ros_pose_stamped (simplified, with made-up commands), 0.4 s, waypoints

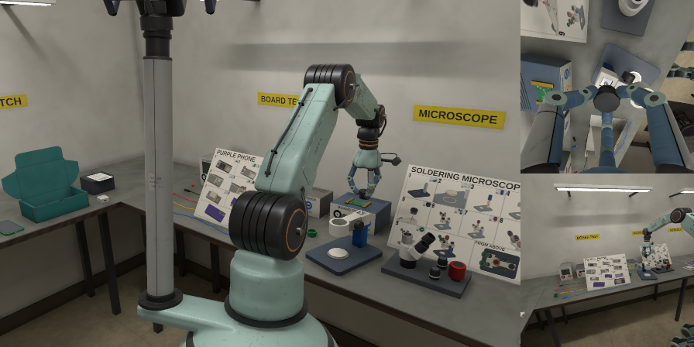R 582 -135 217, 1 -1 -100, -78 63 -1, 33, tips 0 -24 146, 20 12 146, -23 13 146. Base. Camera -697 -218 686, 90 31 -31, 33 -95 -1
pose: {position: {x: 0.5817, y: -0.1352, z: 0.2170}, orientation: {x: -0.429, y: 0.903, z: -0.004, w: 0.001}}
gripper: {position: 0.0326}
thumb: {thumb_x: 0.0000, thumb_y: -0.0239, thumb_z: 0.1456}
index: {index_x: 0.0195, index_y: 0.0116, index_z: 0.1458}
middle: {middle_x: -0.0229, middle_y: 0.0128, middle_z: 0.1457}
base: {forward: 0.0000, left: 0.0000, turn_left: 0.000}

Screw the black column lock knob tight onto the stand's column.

pose: {position: {x: 0.5861, y: -0.1336, z: 0.2032}, orientation: {x: -0.448, y: 0.894, z: -0.005, w: 0.001}}
gripper: {position: 0.0177}
thumb: {thumb_x: -0.0010, thumb_y: -0.0040, thumb_z: 0.1358}
index: {index_x: -0.0027, index_y: -0.0014, index_z: 0.1336}
middle: {middle_x: 0.0038, middle_y: -0.0042, middle_z: 0.1297}
base: {forward: -0.0001, left: 0.0000, turn_left: 0.000}
